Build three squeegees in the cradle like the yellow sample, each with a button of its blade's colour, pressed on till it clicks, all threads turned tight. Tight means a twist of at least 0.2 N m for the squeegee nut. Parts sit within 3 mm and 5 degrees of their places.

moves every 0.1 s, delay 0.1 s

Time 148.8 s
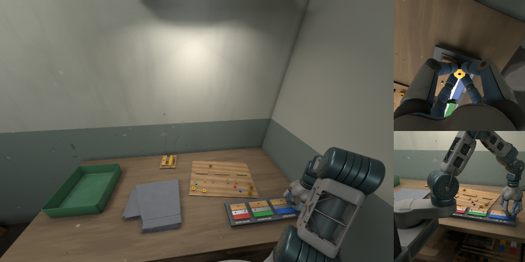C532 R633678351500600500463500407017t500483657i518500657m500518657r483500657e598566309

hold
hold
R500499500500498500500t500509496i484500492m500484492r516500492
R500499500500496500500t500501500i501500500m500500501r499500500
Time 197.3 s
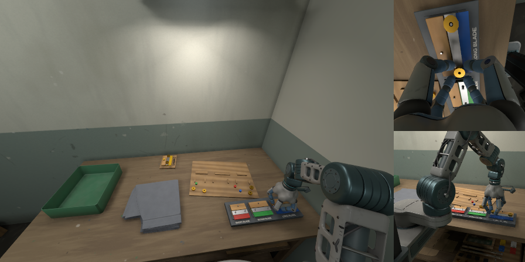C532 R610678349500600500439500421033t500474657i526500658m500526657r474500658e591566297

hold
R499499500500500500500
hold
R500500500
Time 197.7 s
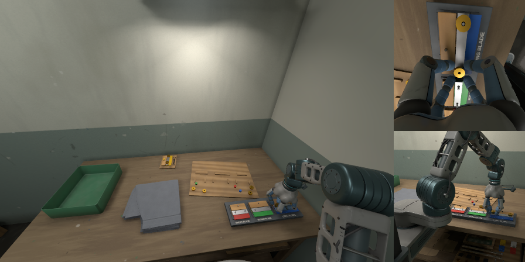C532 R610678349500600500443500418033t500474657i526500658m500526657r474500658e591566297

R501500500500501500500t500504500i495500500m500495500r505500500
R501500500500502500500
R500500500500504500500t500504500i495500500r505500500
R500500500500508500500t500504500i495500500m500495500r505500500e500502497
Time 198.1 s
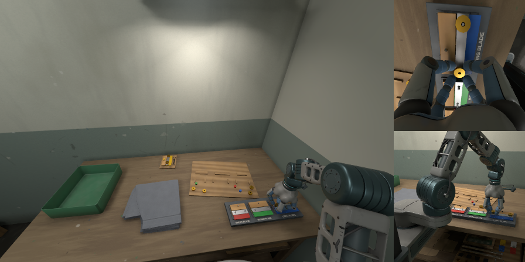C532 R611678349500600500441500419026t500477657i522500658m500522657r478500658e591566297

R500500500500514500500t500504500i495500500m500495500r505500500
R500500500500521500500t500504500i497500500m500495500r505500500
R500500501500532500500t500499500i498500499m500499499r502500499
R500500500500546500500t500507496i487500493m500488493r513500493
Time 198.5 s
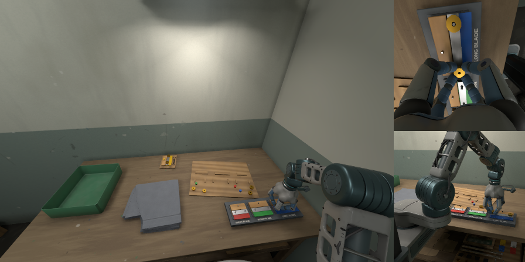C532 R610678349500600500423500436020t500481658i520500658m500520658r481500658e591566297

R500501500500555500500t500514492i475500486m500476486r524500486
R500500500500558500500t500519489i468500480m500469481r531500480
R500499500500559500500i469500481e500500500
R500500500500559500500i470500481m500471482
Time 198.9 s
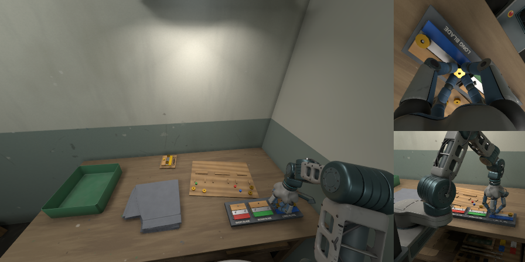C532 R610678349500600500400500500017t500482656i518500657m500518657r482500657e591565297

R500500500500559500500
R500500501500559500500
R500499500500559500500
R500499500500559500500
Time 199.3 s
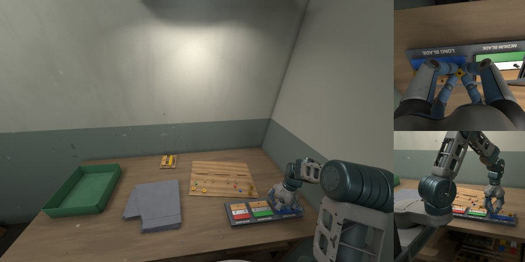C532 R611678349500600500444500583017t500482656i518500657m500518657r482500657e591565298

R500500500500559500500e500500501
R500500501500559500500
R500500500500558500500
R500500501500558500500
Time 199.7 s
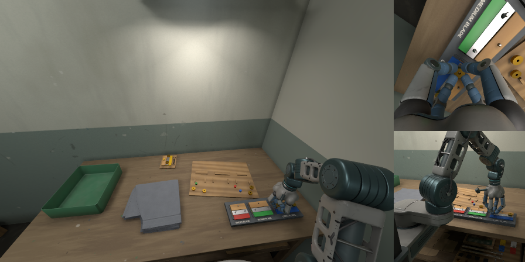C532 R610678349500600500527500596017t500482656i518500657m500518657r482500657e590564299

R500500501500559500500
R500500501500559500500
R500500500500559500500e500500500
R500500500501559500500
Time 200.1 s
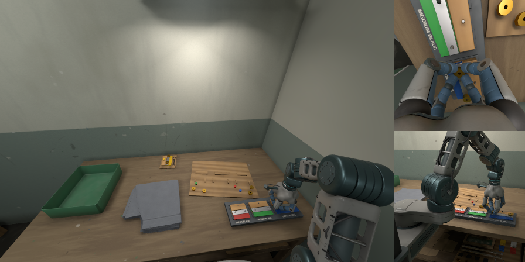C532 R610678349500600499590500543017t500482656i518500657m500518657r482500657e590563300

R500500500501559500500
R500500501500559500500
R500500501500558500500
R500499501500558500500
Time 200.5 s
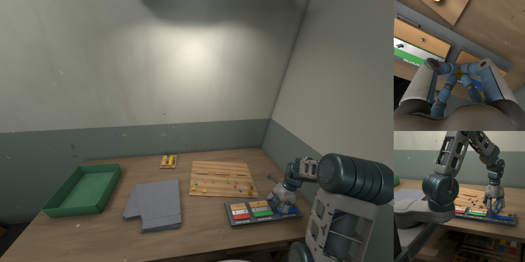C532 R610678349500600500595500469017t500482656i518500657m500518657r482500657e590563301

R500500501500559500500e499499501
R500500500500559500500
R500500500500559500500t500516492
R500500501500559500500
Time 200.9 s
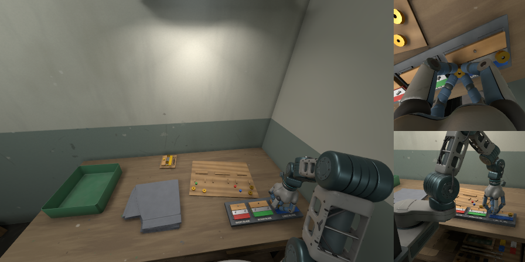C532 R610678349500600500528500404017t500482656i518500657m500518657r482500657e589562303

R500500501500546500500
R500500500500523500500
hold
hold
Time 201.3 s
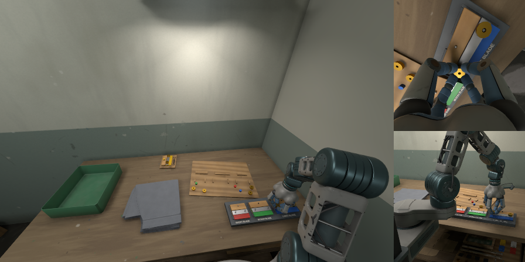C532 R610678349499600500475500403017t500482656i518500657m500518657r482500657e588561304

R500499500500498499500t500513493i476500486m500478487r523500486
R500499500500495500500t500504498i492500496m500492496r508500496
R500499500500488500500t500499500i501500500m500501500r499500500
R500500500500478500500t500497500i503500500m500503500r497500500
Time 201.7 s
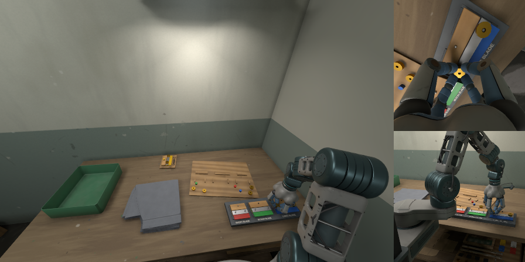C532 R610678349500600500481500402018t500482656i519500657m500519657r482500657e588561304

R500500500500463500500t500495500i505500500m500505500r495500500
R500499500500449500500t500493501i507500500m500506500r493500500e504503495
R500499500500442500500t500495501m500505500
R500500500500441500500i503500500
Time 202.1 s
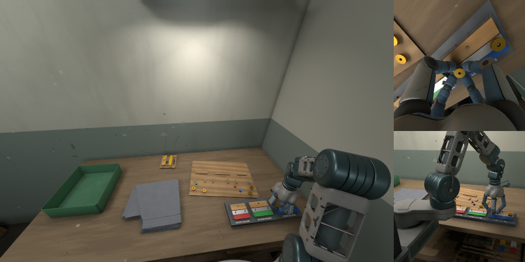C532 R611678349500600500529500404028t500476656i524500657m500523657r477500657e589562303

R500500501500441500500r499500500
R500500500500441500500
R500500499500441501500
R500500500500441501500
